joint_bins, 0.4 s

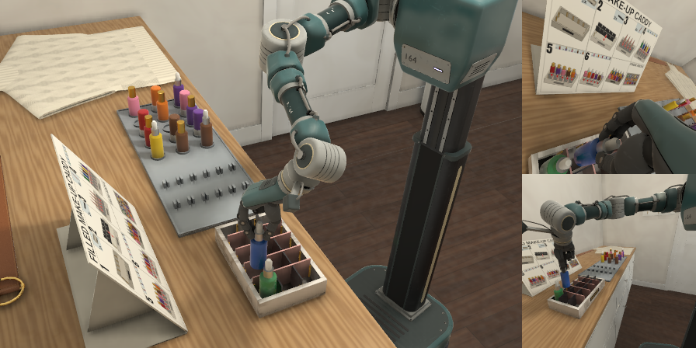R joints 84 0 -102 64 60 -99 126, 617 44 162, 0 0 -100, 50 -87 0, 13, tips 16 33 125, 24 61 126, 6 61 125, -10 43 56, -22 42 51. Torso joints 819. Base. Camera 1141 661 913, -52 -61 -60, -77 64 2

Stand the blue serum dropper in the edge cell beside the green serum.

125 129 128 128 126 131 130 0 128 128 128 128 128 128 128 128 128 128 128 128 128 128 128 128 128 128 128
